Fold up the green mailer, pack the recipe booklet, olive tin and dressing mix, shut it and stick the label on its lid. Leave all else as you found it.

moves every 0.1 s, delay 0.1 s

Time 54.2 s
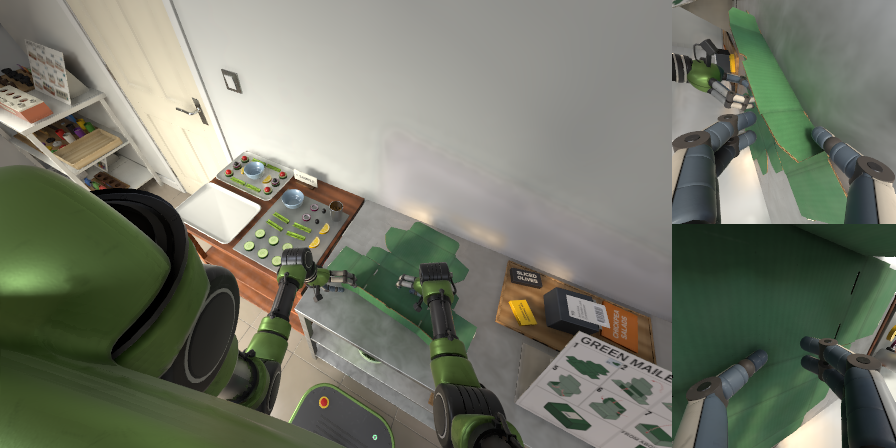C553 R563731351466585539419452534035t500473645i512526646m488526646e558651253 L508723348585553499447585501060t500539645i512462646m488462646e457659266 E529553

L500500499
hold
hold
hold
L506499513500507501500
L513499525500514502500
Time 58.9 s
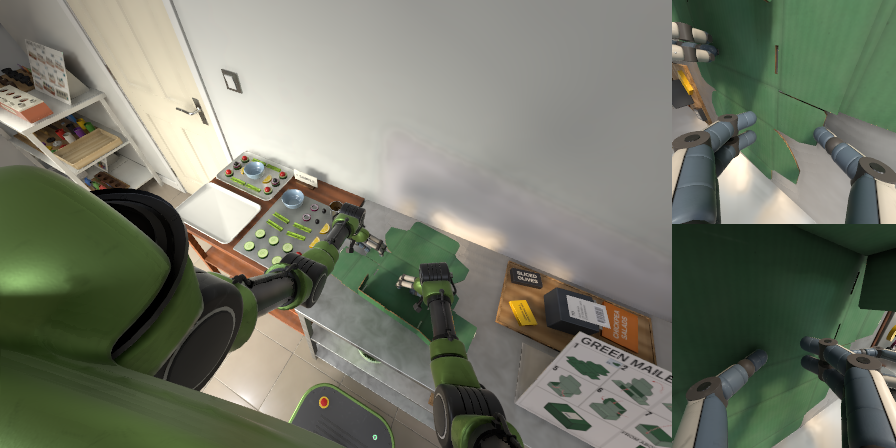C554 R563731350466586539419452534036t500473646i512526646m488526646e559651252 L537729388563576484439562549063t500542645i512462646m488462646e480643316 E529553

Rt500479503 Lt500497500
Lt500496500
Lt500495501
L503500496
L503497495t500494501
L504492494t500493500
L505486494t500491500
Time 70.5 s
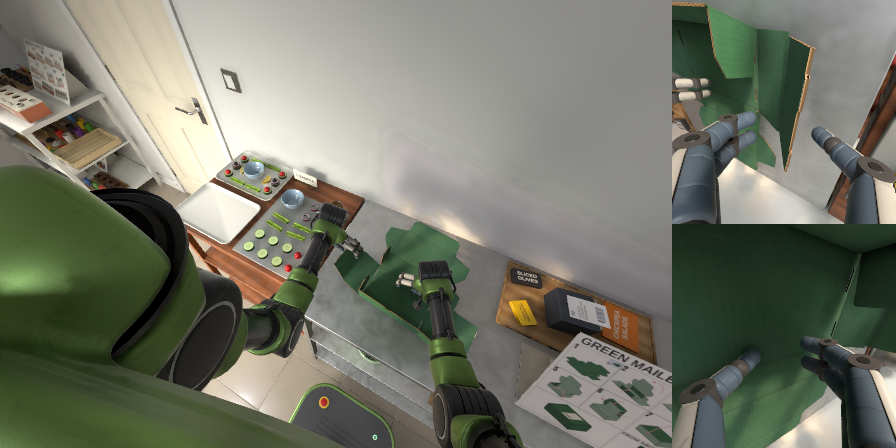C554 R563729350466586539419453534042t500466646i512526646m488526646e558651251 L511716379550586493427546551060t500539645i512462646m488462646e466655292 E529553

Rt500501499i500504500m500505500 L500499499t500498500i500502500m500501500
R498508495499500501500t500491500i500512501m500512501 L498483501t500490500i500510500m500510500
R496518490499500503500t500490500i500512500m500512500 L495461503t500495500i500503500m500503500
R498512491 L504449497500501499500t500499500m500501500
R500497494500500501500t500493501 L520454484499503499500t500495500i500505500m500505500
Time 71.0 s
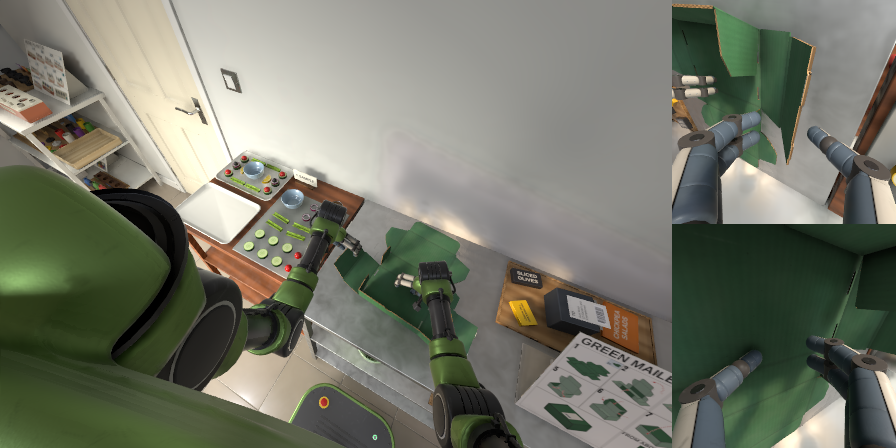C554 R563731350466585539419452534051t500468644i512536647m488536647e558651251 L510709380550586494427546551049t500533645i512467646m488467646e466655293 E529553

R505480490500504501500t500489502i500501500m500501500 L539470472498505498500t500495500i500505500m500505500
R512464484500510503500t500488502 L551484464497506499500
R519451474501516506500t500494500 L558496460497507500500i500501500
R523448463501520508500t500500499 L561504459497507502500t500488497i500510498m500510498
R527453453501521510500t500502500 L560514461497506503500t500499500i500501500m500501500
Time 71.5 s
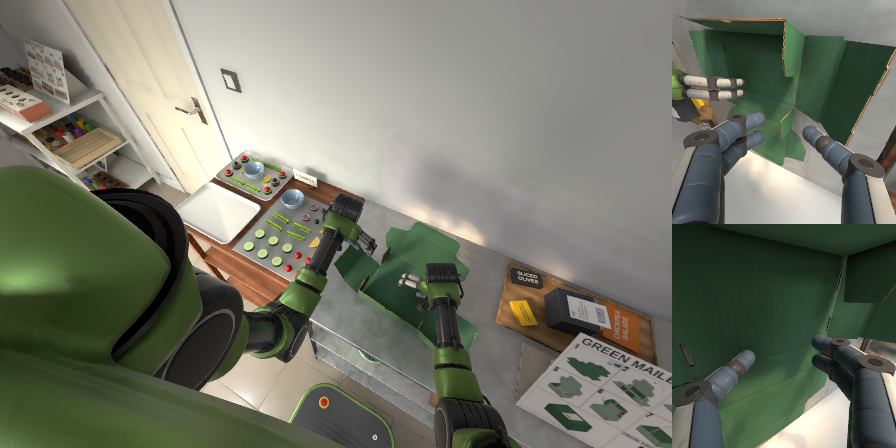C554 R566720344467584543426449543063t500458646i512538646m488538646e558655240 L527700368550586488431548555040t500529645i512471646m488471646e471655290 E529553

R530462446502521512500 L557523464497506503500t500491498i500508499m500507499
R533475440503519514500t500502500 L548537470t500504502i500498501m500498501
R534486437504517516500t500501500 L537551478499503500500t500503501
R528498433506516516500 L527560485500502498500
R519507431508516515500 L519564489501501496500
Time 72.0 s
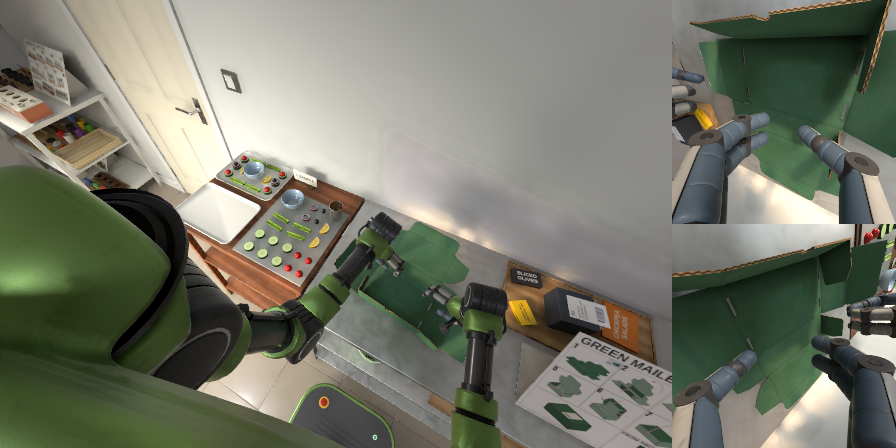C554 R579707322466576555451435559060t500461645i512538646m488538646e556659219 L548713356546587482434547558034t500526645i512475646m488475646e477654291 E529553

R503518432510517513500 L512554492
R488526436511517510500 L505539495
R476531452510515509500 L501526498
R470532474508510509500 L499519499
R470529496507508507500 L499514500
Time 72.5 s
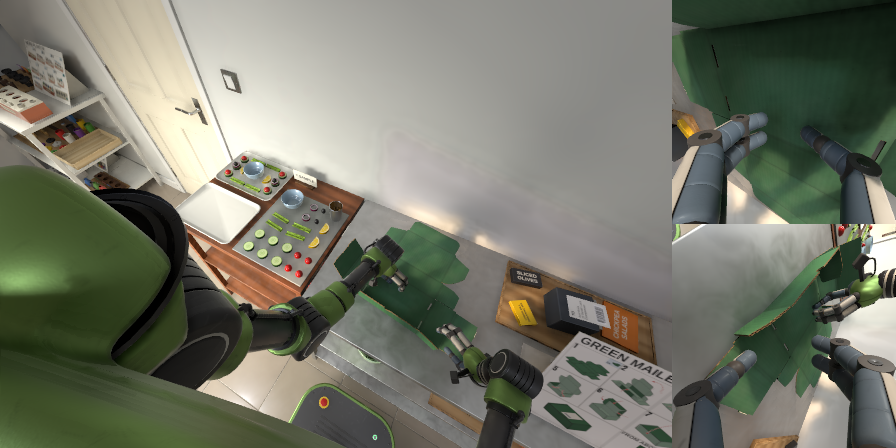C554 R578716298468561572476421557060t500461646i512538646m488538646e541656197 L553732354549586482436549559034t500525645i512474647m488474647e480653293 E529553

R474525510508507502500
R482518512508507499500 Lt500507502
R490510508 Lt500510504
L501507496t500512505
Lt500514505
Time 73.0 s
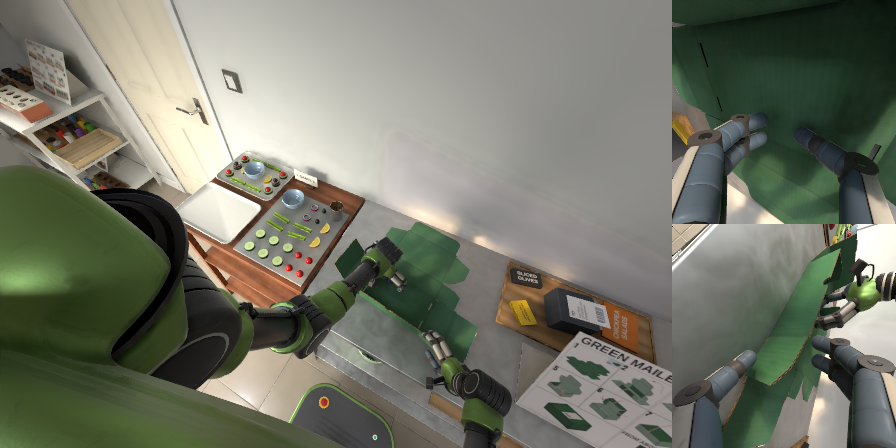C554 R570724301474553581483415550060t500461646i512538646m488538646e542655193 L553733355548586483435548559028t500519642i512474647m488474647e481652294 E529553

Lt500516505
Lt500517505
Lt500518505
Lt500519505
R502500501 Lt500520505
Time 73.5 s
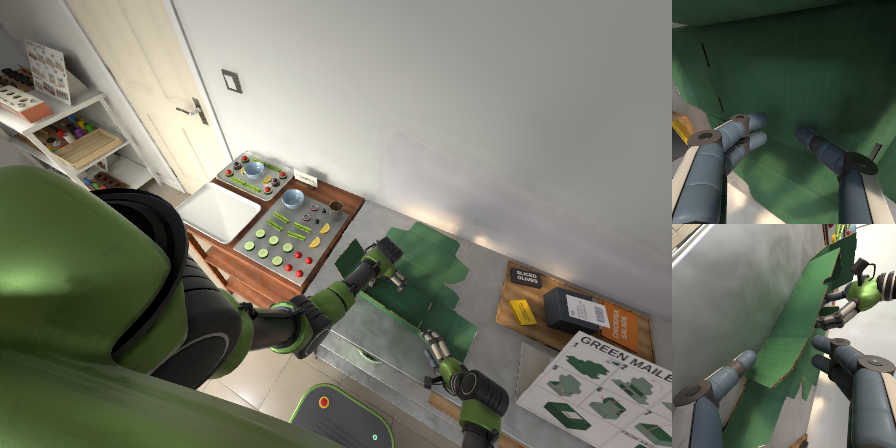C553 R570724301474553581483415550060t500461646i512538646m488538646e542655193 L553733355548586484435548559030t500521644i512474647m488474647e481652294 E529553

Lt500521504
Lt500522504
Lt500523504
Lt500524504
Lt500525504
Lt500526504
R504500504500498500500 Lt500527504
R513498513499493500500 Lt500528503
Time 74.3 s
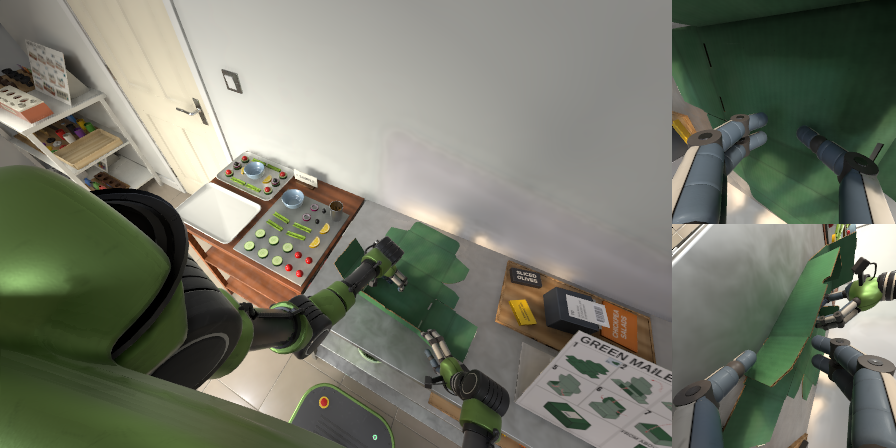C553 R571724301474553581483415550060t500461646i512538646m488538646e542656194 L553732356548586484435548559031t500523645i512474647m488474647e481652294 E529553

R522496523498486499500 Lt500528503
R525495530497481499500 Lt500529503
R521496533496478498500
R513496535496477498500 Lt500529503
R505496536496476497500
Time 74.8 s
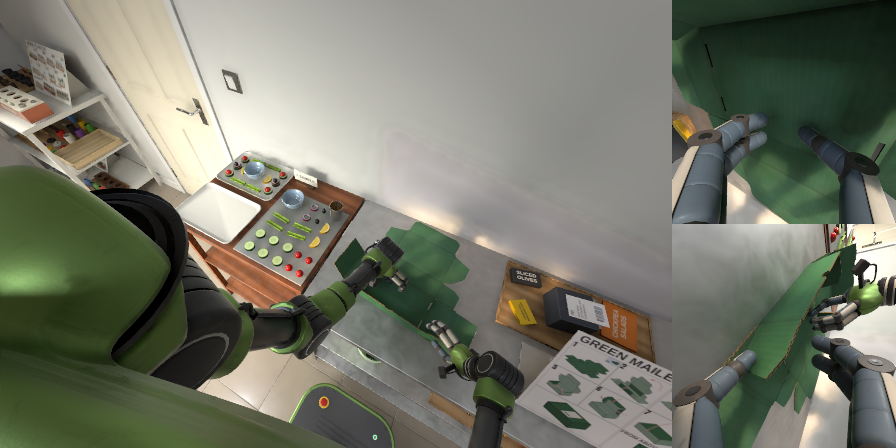C553 R577722311458555572471417547060t500461646i512538646m488538646e551659211 L553732355548586484435548559033t500524645i512474647m488474647e481652294 E529553

R497496536496476497500 Lt500530502
R490498535496476497500
R482499534497479497500t500501500 Lt500531502
R473500531498482498500 Lt500531502
R464501525499486499500t500502500 Lt500531502
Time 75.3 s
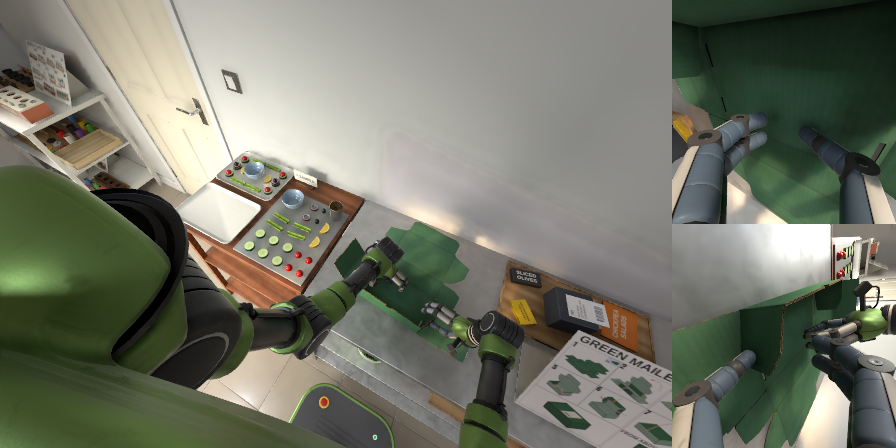C553 R574721324439561552454420539061t500460646i512538646m488538646e560658229 L553732355548586484435548559033t500525645i512474647m488474647e481652294 E529553

R457503517499488499500
R456505506500489500500 Lt500532502
R459505498500490500500
R468505493500492500500
R478504493500494500500
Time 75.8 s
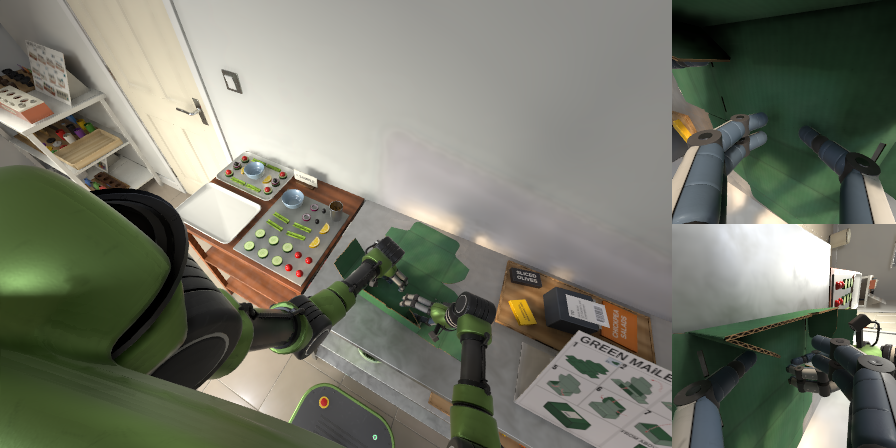C553 R557723328432562540447421531060t500461646i512538646m488538646e559658231 L553732355548586484435548559033t500525645i512474647m488474647e481652294 E529553

Lt500533501
hold
hold
R499501501
hold
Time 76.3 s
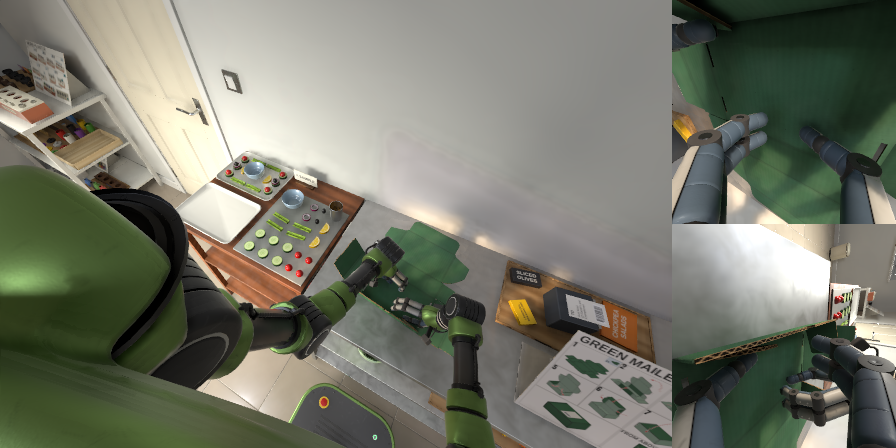C553 R553723326431562538445421529059t500462646i512538646m488538646e558658230 L553732355548586484435548559034t500526645i512474647m488474647e481652294 E529553

R504500503500502501500
R519498509500506501500t500499500
R536495512500510500500
R549494507499512500500
R554496497500512499500
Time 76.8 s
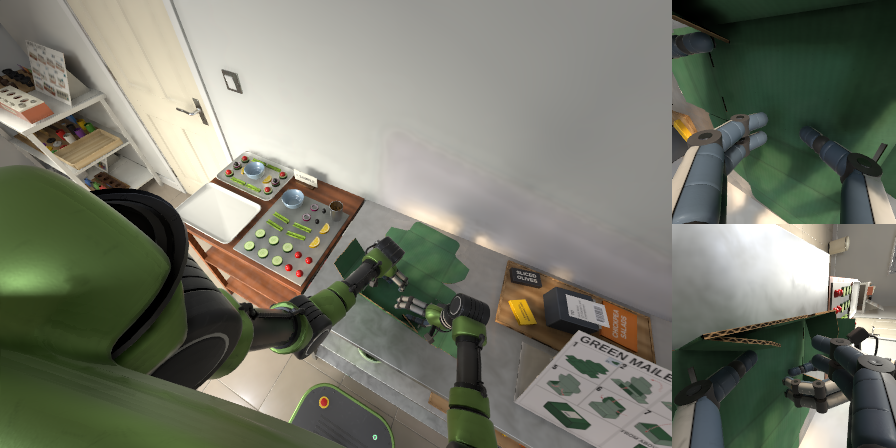C553 R560722328433561542448421532059t500461646i512538646m488538646e560657231 L553732355548586483435548559034t500526645i512474647m488474647e481652294 E529553

R555498489501510497500
R555499487503508492500
R559500495504504486500
R561502507504502482500 Lt500532502
R560506523502504482500
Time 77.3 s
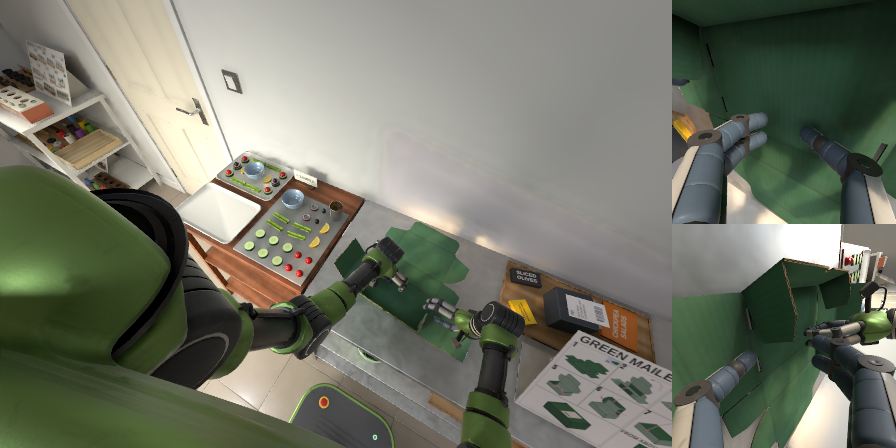C553 R584721325444565552445425536060t500461645i512538646m488538646e562657230 L553732355548586484435548559035t500526644i512474647m488474647e481652295 E529553

R555511533499508485500
R544517537498511488500
R533520533498511491500
R517519523
R504516514
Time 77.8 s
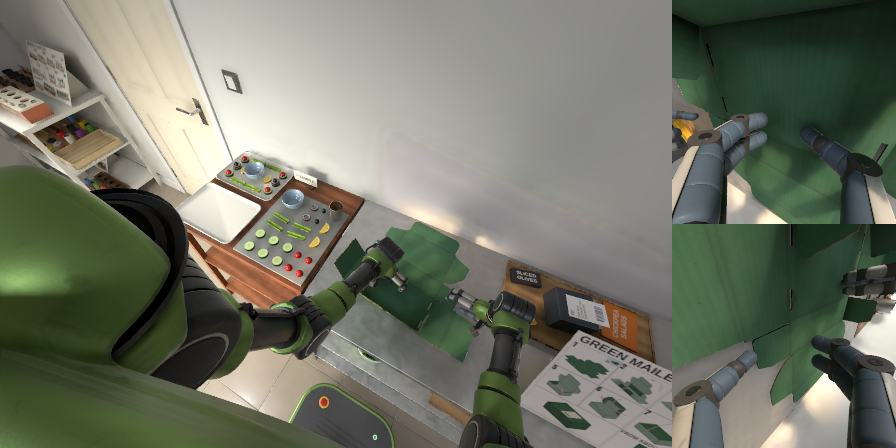C553 R604727337463574556436436542060t500461646i512538646m488538646e570653242 L553732355548586483435548559034t500526644i512474647m488474647e481652294 E529553

R495510509 Lt500531502
R491505508
R489502509
R488502510
Rt500498500
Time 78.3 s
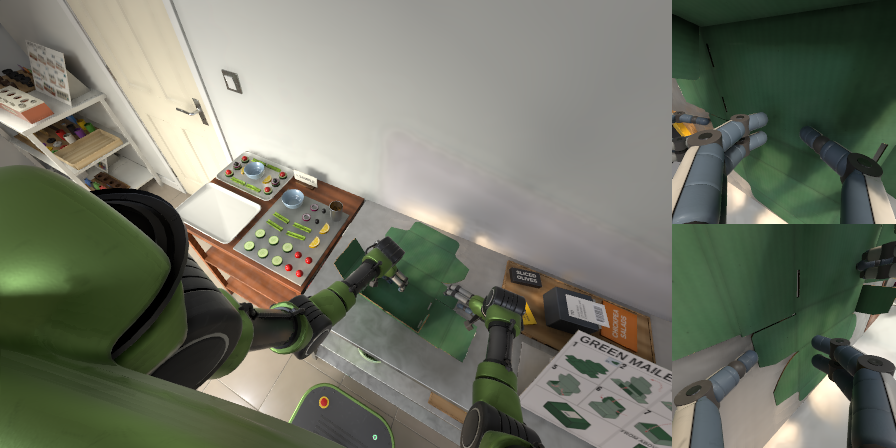C553 R602730341466575557436437544059t500462645i512538646m488538646e570653245 L553732355548586484435548559035t500526644i512474647m488474647e481652294 E529553

R494501505
hold
Rt500500501 Lt500530502
Rt500501501
hold
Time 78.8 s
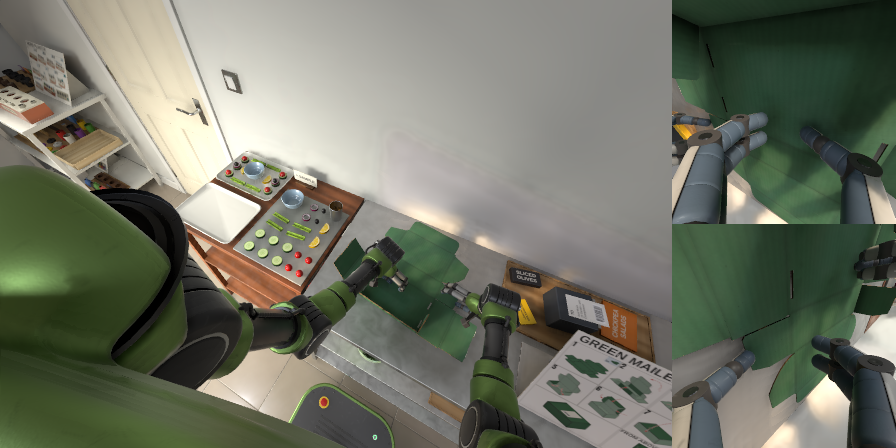C553 R601729342466575557435438544062t500459645i512538646m488538646e569653245 L553732355548586484435548559035t500526645i512474647m488474647e481652295 E529553

R497501503t500502501
R497496503
R495490503t500503500
R494485504
R492480506t500506500
R489477509t500507500 Lt500529502
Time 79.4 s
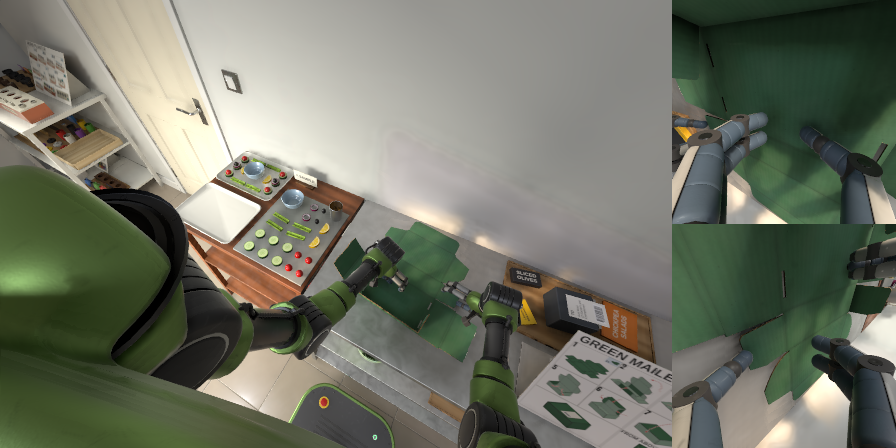C553 R600725342466575557436438544065t500456646i512538646m488538646e568653244 L553732355548586484435548559035t500526644i512474647m488474647e481652294 E529553

R484476512t500509499 Lt500529503
R479476516t500510499
R473479520t500511499
R467484524t500511499
R464495527t500509500
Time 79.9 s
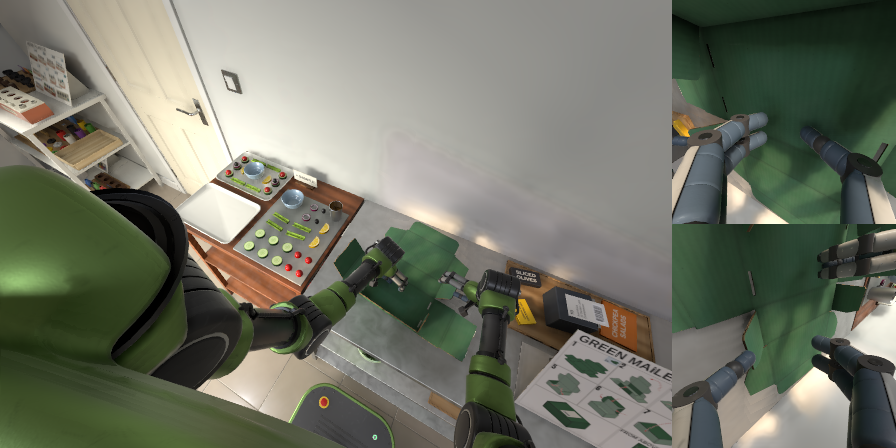C553 R593714347467575557435438544056t500465645i512538646m488538646e566653246 L553732356548586484435547559035t500526645i512474647m488474647e481652295 E529553

R465506528t500503500
R468518528t500499501
R471526528t500496501
R477531524t500495501
R482533520t500495501
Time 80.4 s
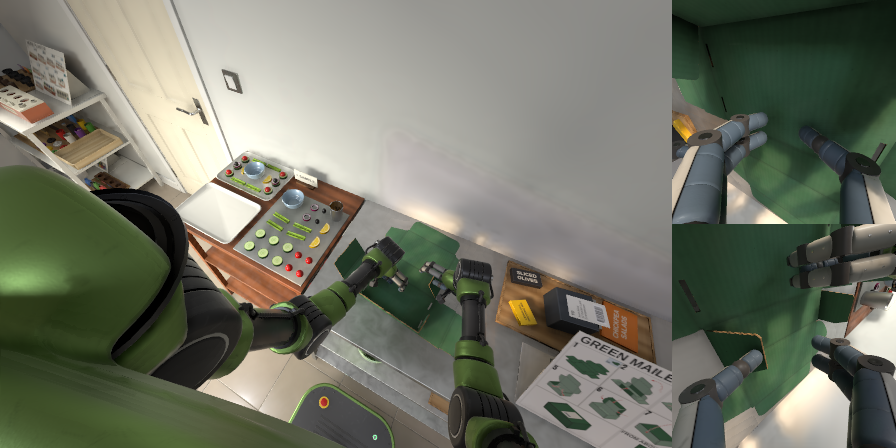C553 R580721358465575557436437544055t500466645i512538646m488538646e565650253 L553732355548586484435548559034t500525645i512474647m488474647e481652294 E529553

R487528513t500495501
R492520508t500495500 Lt500531502
R496510504
Rt500496500
Rt500494501 Lt500531502
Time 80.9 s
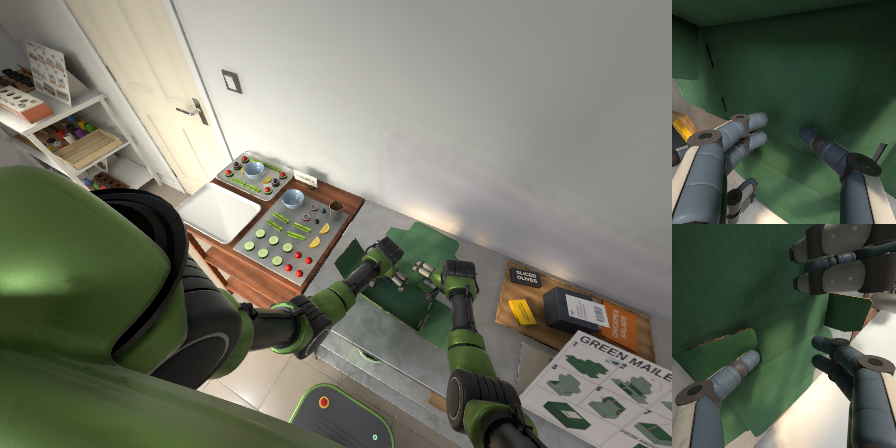C553 R577727361466575557436437544057t500464645i512538646m488538646e565648259 L553732356548586484435548559034t500526645i512474647m488474647e481652295 E529553

hold
R501497498t500493501
R506486493t500492501
R515476484t500492501
R524470476
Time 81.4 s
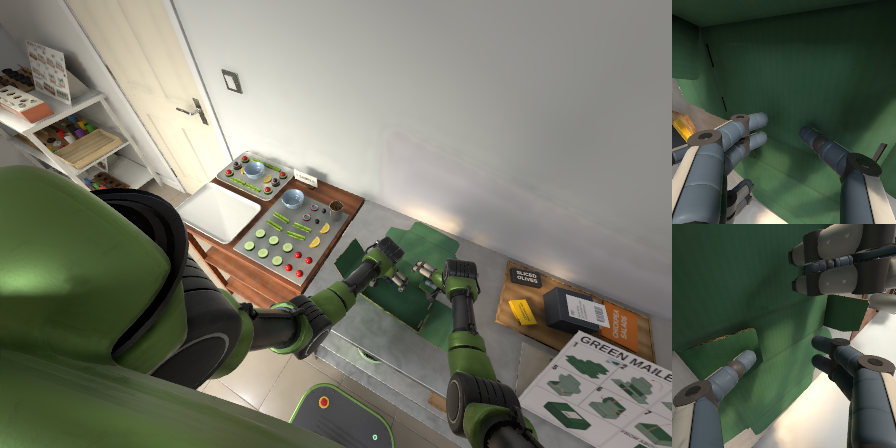C553 R579724359466575557436437544063t500458646i512538646m488538646e565650255 L553732355548586483435548559034t500525645i512474647m488474647e481652294 E529553

R531477468t500498500
R536489463t500502500
R537499457498500499500t500504499
R537504450496501496500
R535506445493502494500t500503500
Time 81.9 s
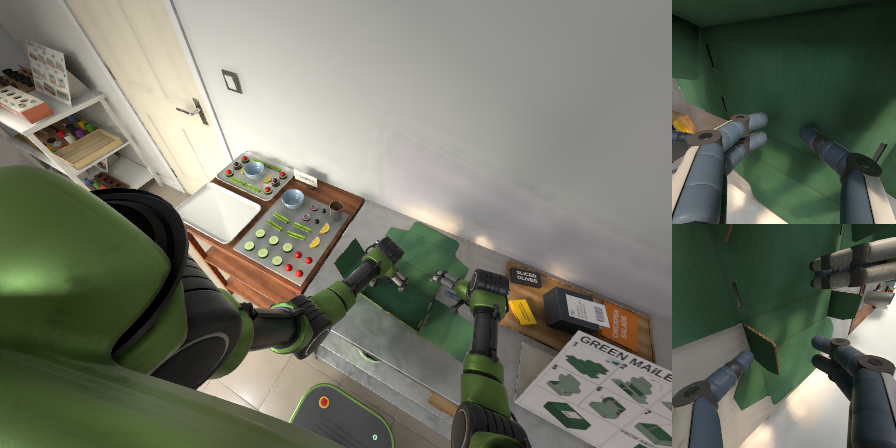C553 R593718343467576556435438545062t500459645i512538646m488538646e565654242 L553732355548586483435548559034t500525645i512474647m488474647e481652294 E529553

R534507441492502492500
R531511440491503492500t500501500
R527516440491503491500
R522523446491503491500
R516527454492502492500
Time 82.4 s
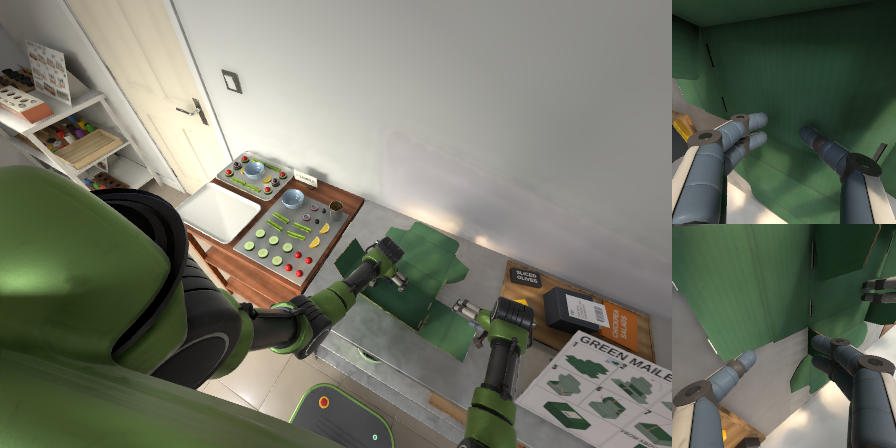C553 R606723318478585548431452554060t500461645i512538646m488538646e562658228 L553732355548586484435548559034t500526645i512474647m488474647e481652294 E529553

R509526469 Lt500531502
R503522485
R497515497500500500500
R494507505502499502500
R490502508502499503500 Lt500532502
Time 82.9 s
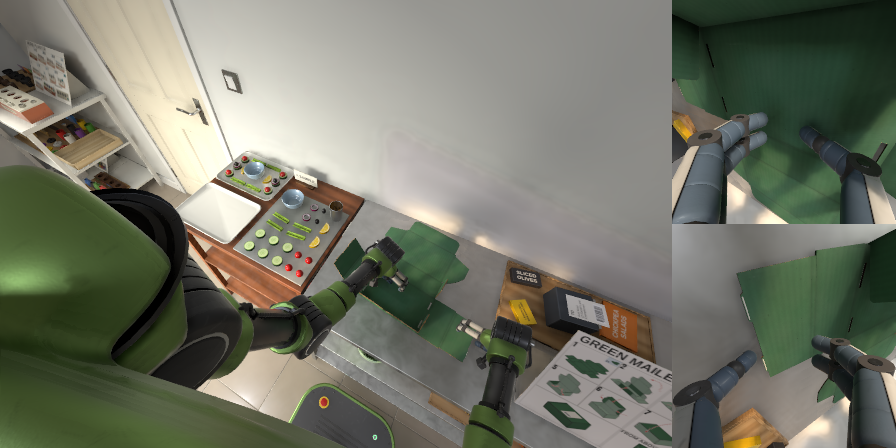C553 R608731310481587545429456556059t500462645i512538646m488538646e560658225 L553732355548586484435548559034t500526645i512474647m488474647e481652294 E529553

R488502510
R489502509
hold
Rt500499501
hold
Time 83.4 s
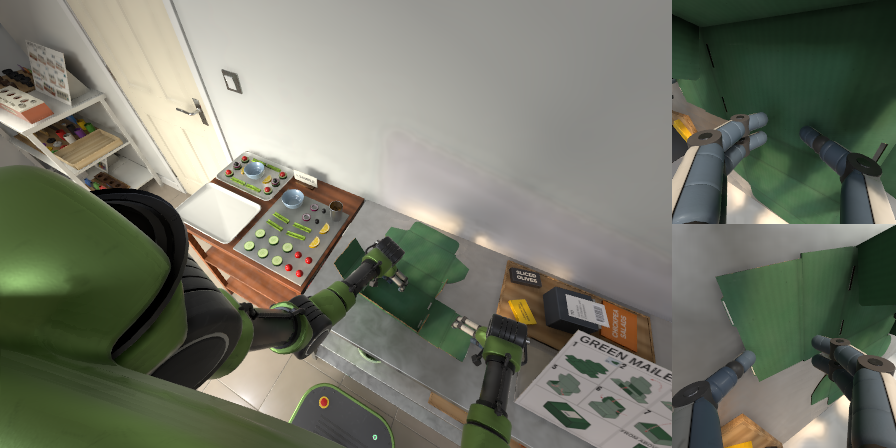C553 R605731312480587546430455555061t500459645i512538646m488538646e559658225 L553732356548586484435548559035t500526645i512474647m488474647e481652295 E529553

R498503503501500501500t500501501
hold
Rt500502501
R499501502
R502495500500500501500
R504486499t500502500
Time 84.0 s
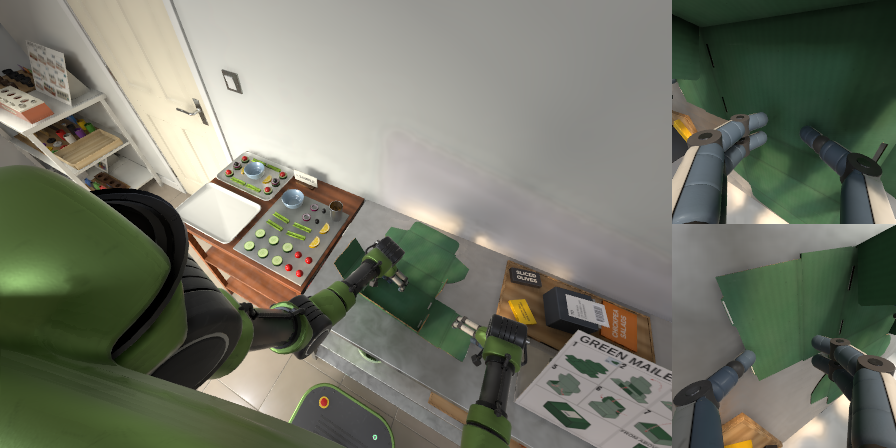C553 R605730312480587546430455555061t500460646i512538646m488538646e559658225 L553732356548586484435548559034t500526645i512474647m488474647e481652295 E529553

R503471500500500500500
R500464501
R498471502t500500499
hold
hold
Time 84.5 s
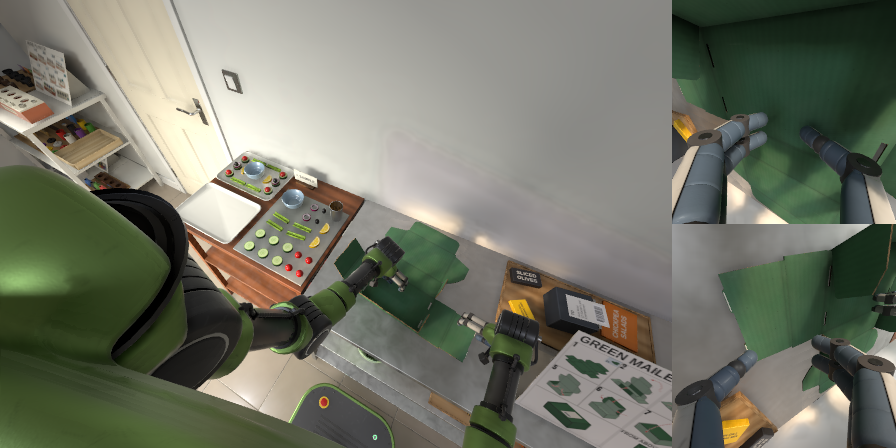C553 R605719312480586546430455555059t500462645i512538646m488538646e558658223 L553732355548586484435548559034t500526645i512474647m488474647e481652294 E529553

Rt500499500
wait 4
R500501503
hold
hold
hold
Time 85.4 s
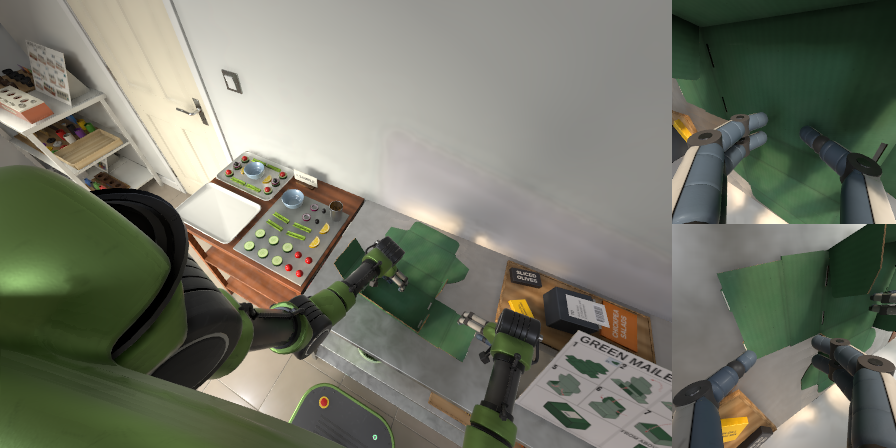C553 R605719312480586546430454555060t500461645i512538646m488538646e559658223 L553732355548586484435548559034t500526645i512474647m488474647e481652294 E529553

R480492508498498504500
R461482514496495507500
R445475520495492510500
R439475520494491511500
R437480520493491510500
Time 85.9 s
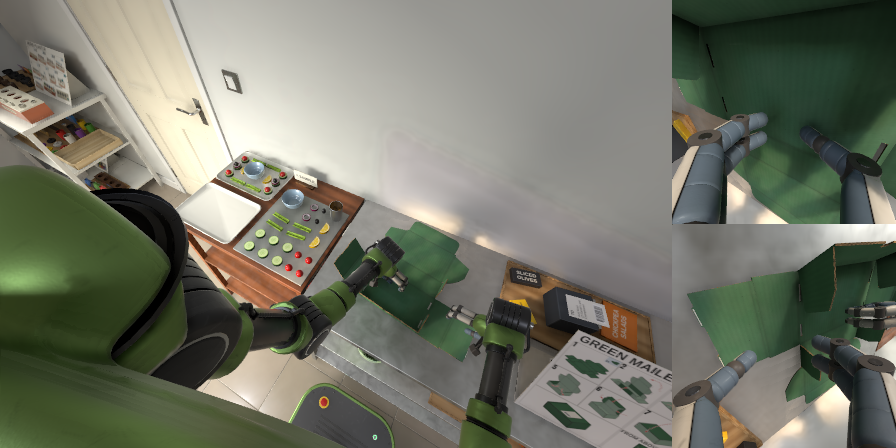C553 R590712316470586541430451552060t500461645i512538646m488538646e559658226 L553732355548586484435548559034t500526645i512474647m488474647e481652294 E529553

R439489519492491509500
R455509515493494507500
R472526511
R484531512499499505500
R486525516503499506500
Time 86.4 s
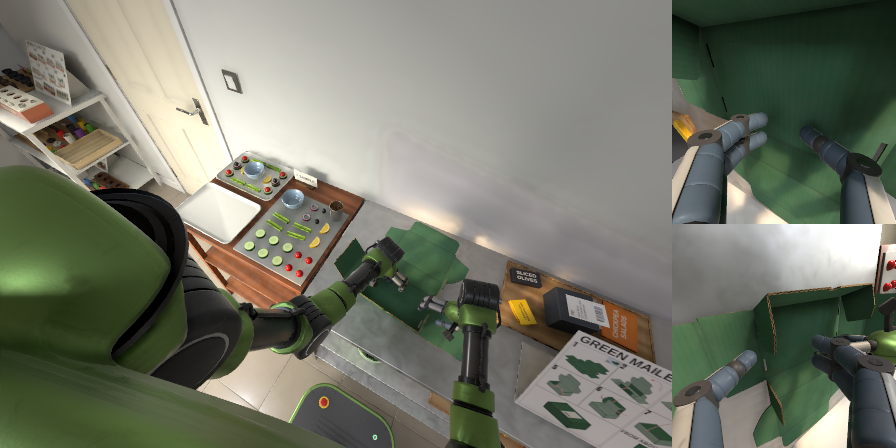C553 R573716321459586531431449551060t500461645i512538646m488538646e559657231 L553732355548586484435548559034t500526645i512474647m488474647e481652294 E529553

R480514522506499509500
R472506523509500512500
R464503518508500511500
R459503510506500509500
R460505499504500505500
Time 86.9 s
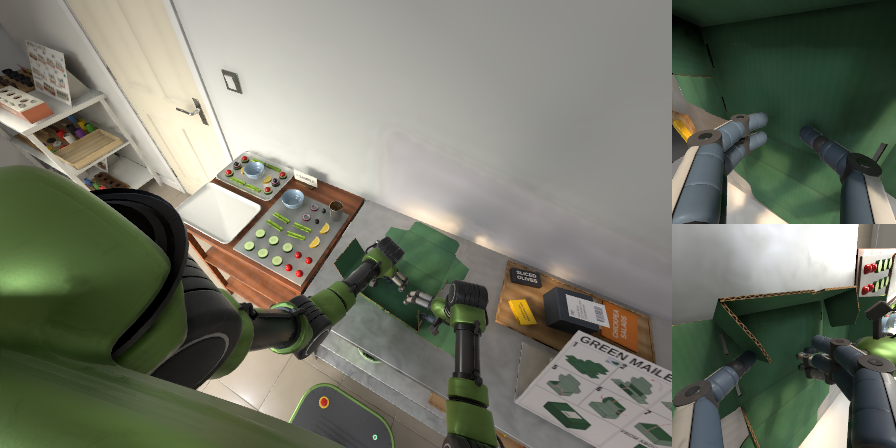C553 R559719329447575539439434545061t500460645i512538646m488538646e558657233 L553732355548586484435548559034t500526645i512474647m488474647e481652294 E529553

R465506492
R477505492t500501500
hold
hold
hold
